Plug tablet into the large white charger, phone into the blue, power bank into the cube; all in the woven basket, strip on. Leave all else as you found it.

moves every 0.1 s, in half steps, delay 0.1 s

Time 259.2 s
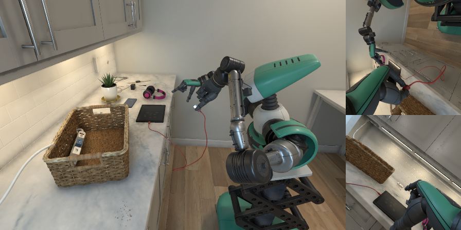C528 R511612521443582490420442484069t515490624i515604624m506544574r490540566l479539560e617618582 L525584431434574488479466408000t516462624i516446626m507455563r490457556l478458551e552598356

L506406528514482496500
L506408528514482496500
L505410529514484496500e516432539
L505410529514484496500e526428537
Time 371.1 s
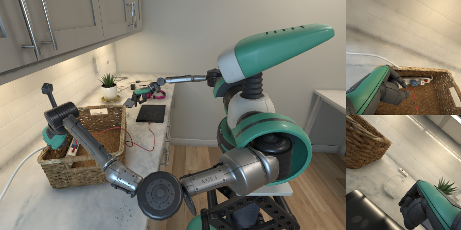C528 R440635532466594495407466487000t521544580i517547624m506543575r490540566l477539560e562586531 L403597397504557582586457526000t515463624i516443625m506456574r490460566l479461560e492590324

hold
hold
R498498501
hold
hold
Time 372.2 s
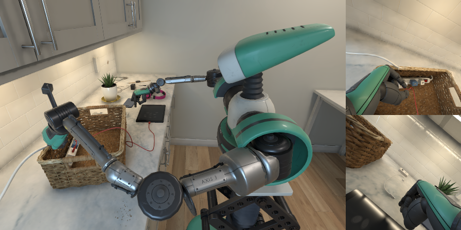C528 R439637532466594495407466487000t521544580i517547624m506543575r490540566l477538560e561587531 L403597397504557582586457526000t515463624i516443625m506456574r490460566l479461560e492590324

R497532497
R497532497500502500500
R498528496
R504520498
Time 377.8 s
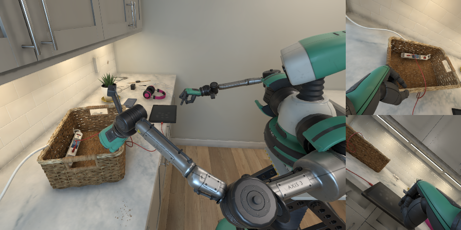C528 R513629528439579498421439494000t521544580i518546624m506543575r490540566l477539560e642584523 L449597394504557582586457526000t515463624i516443625m506456574r490460566l479461560e538590320

R506506499498504529500
R506508499498504534500
R505508497499504536500
R505508497497504537500
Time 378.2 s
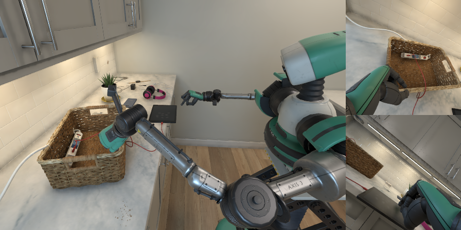C528 R514629528423564499436423497000t521544580i518546624m506543575r490540566l477539560e647609514 L449597394504557582586457526000t515463624i516443625m506456574r490460566l479461560e538590320

R505506497497504537500
R505508497498506534500e481578430
R504504498498504525500e492530468
hold
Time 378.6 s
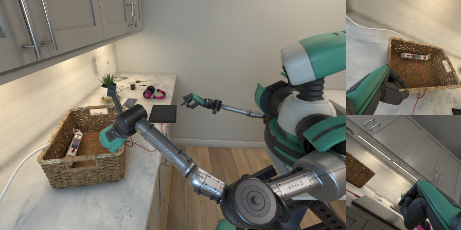C528 R514630527410543501457410501000t521544580i518546624m506543575r490540566l477539560e644633496 L449597394504557582586457526000t515463624i516443625m506456574r490460566l479461560e538590320

R502500504
hold
hold
hold
hold
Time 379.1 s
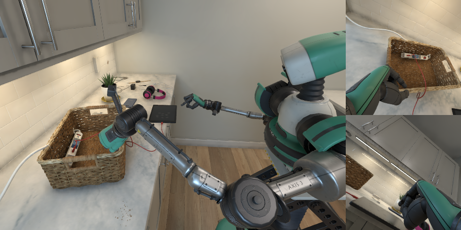C528 R514630527409541501459409501000t521544580i518546624m506543575r490540566l477539560e644634496 L449597394504557582586457526000t515463624i516443625m506456574r490460566l479461560e538590320

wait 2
Ri499503501
Rt499500510i498513503m500500506r500499502
Rt497488533i498533505m499505525r499499518l501498508
Rt495462543i501546502m498529544r498516544l500504531
Rt495449532i503543499m498552542r497548552l496532547
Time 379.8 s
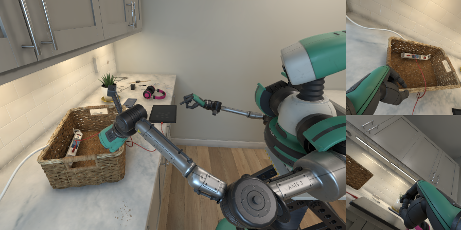C528 R514630528409541501459409501013t518534612i516575629m505549601r489539587l477535571e644634496 L449597394504557582586457526000t515463624i516443625m506456574r490460566l479461560e538590320

Rt497455512i504531495m499552525r498562536l495565533
Rt499475499m500537507r499551512l496557513
Ri502508497m500518500r500523499l496533497
Rr500510498l499512495
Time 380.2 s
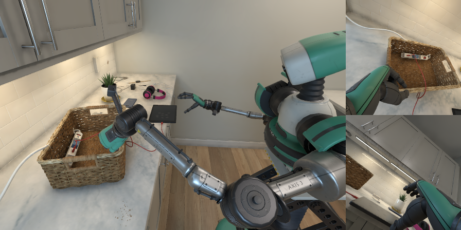C528 R514630528409541501459409501096t515489623i520603625m504603626r487602623l473598605e644634496 L449597394504557582586457526000t515463624i516443625m506456574r490460566l479461560e538590320

hold
R511490504501500497500t500499500l500503498
R537464514501500488500e542460520
R560440521500500480500l499504498e567426531
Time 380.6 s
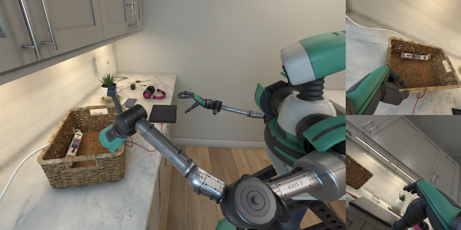C528 R518627529410544502456410500096t515488623i520601626m504606625r487606622l473601604e648630497 L449597394504557582586457526000t515463624i516443625m506456574r490460566l479461560e538590320

R571428520500500476500e575402533
R571426520499500474500e573390528
R568428519499500474500
R567428520500498476500e557394504
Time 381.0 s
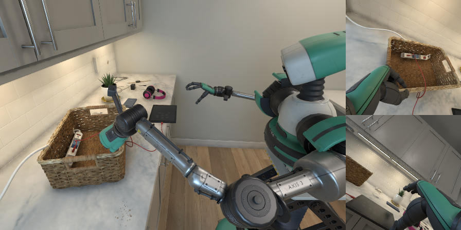C528 R531614533418558502442418501096t515488623i520601626m504606625r487606622l472604602e660614502 L450597394504557582586457526000t515463624i516443625m506456574r490460566l479461560e538590320

R567430520500498476500e546406494
R560438521499500478500e537418489 Le500500500
R536464510499500487500
hold
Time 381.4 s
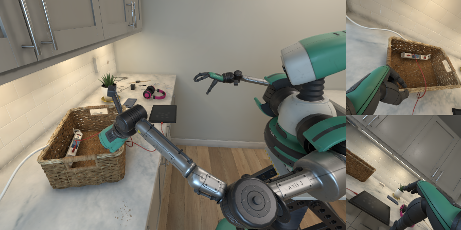C528 R545601537429571501429429501096t515488623i521601626m504606625r487606622l472604602e671591502 L450597394504557582586457526000t515463624i516443625m506456574r490460566l479461560e538590320

hold
R499500503
hold
hold
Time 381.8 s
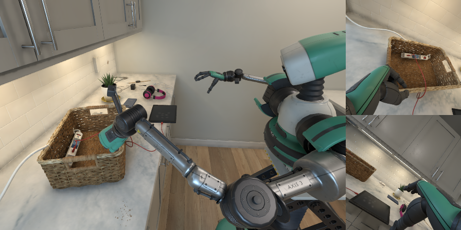C528 R545601537429571501429429501096t515488623i521601626m504606625r487606622l472604602e671591502 L449597394504557582586457526000t515463624i516443625m506456574r490460566l479461560e538590320

R500498500502500499500
R499494503504500498500
R496488506507500497500
R495480509509498496500
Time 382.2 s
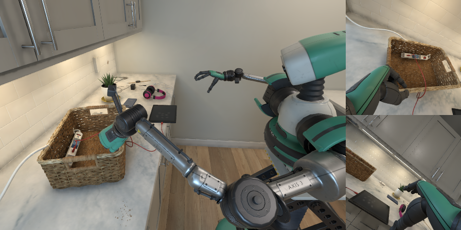C528 R544600538430571503428430499096t515488623i521601626m504606625r487606622l472604602e670590502 L449597394504557582586457526000t515463624i516443625m506456574r490460566l479461560e538590320

R494474511511498495500e494466511
R490468511515498493500e490456516
R484462508516496492500e486452517
R478456506518494492500e479448521
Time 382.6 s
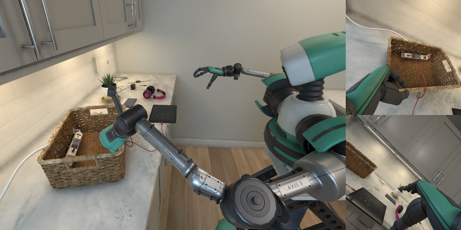C528 R542593541433574508425434491096t515488623i520601626m504606625r487606622l472604602e668581506 L449597394504557582586457526000t515463624i516443625m506456574r490460566l479461560e538590320

R470454503520492491500e472448524
R463448495521490493500e466450527
R455446488519488493500e460448527
R446446479519484493500e453446526
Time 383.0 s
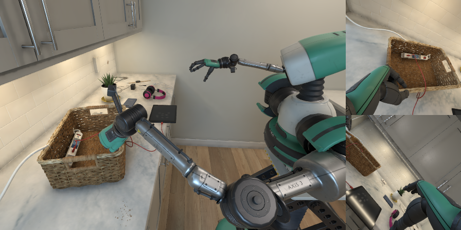C528 R535583540437577514423441476096t515488623i520601626m504606625r487606622l472604602e661570511 L449597394504557582586457526000t515463624i516443625m506456574r490460566l479461560e538590320

R437450468518482496500e446450527
R430452460516482497500e442460527
R429454451513480499500e435464526
R427460443509478500500e430472526
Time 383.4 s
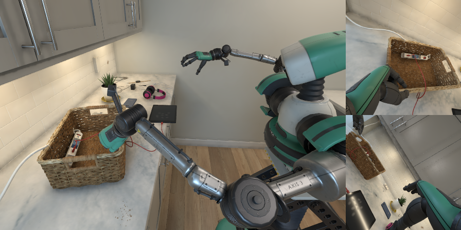C528 R521573532438577514425448459096t515488623i521601626m504606625r487606622l472604602e648560517 L449597394504557582586457526000t515463624i516443625m506456574r490460566l479461560e538590320

R426464440505478502500e428482525
R427468439501478502500e428492525
R432476439497478503500e429502522
R439478445492480506500e432512520
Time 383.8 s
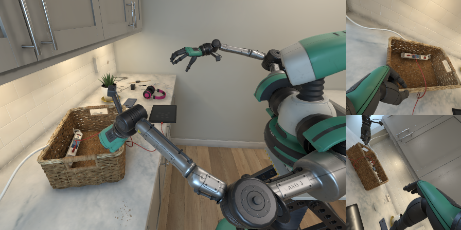C528 R505567519436577505433448447096t515488623i521601626m504606625r487606622l472604602e633558522 L449597394504557582586457526000t515463624i516443625m506456574r490460566l479461560e538590320

R447484452487482506500e436522519
R455486464484484508500e444532517
R461490478482488508500
R470492492479492507500
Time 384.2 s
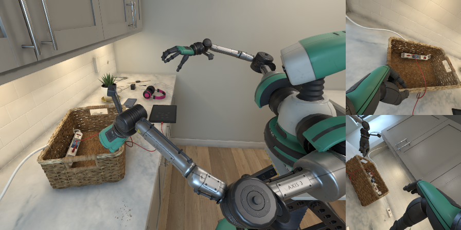C528 R495564511433574490442439446096t515488623i521601626m504606625r487606622l472604602e621564526 L449597394504557582586457526000t515463624i516443625m506456574r490460566l479461560e538590320

R477496508477494506500e469546510
R484500523477498506500e476556509
R493504536477502506500e484556508
R500508548477504506500
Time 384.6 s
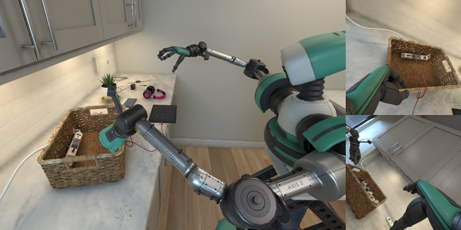C528 R491564514430568477445429456096t515488623i521601626m504606625r487606622l472604602e615574527 L449597394504557582586457526000t515463624i516443625m506456574r490460566l479461560e538590320

R506510557478506506500e499548503
R513510562480510505500e505546502
R519514564482510504500e513538500
R522518567484510503500e515528500
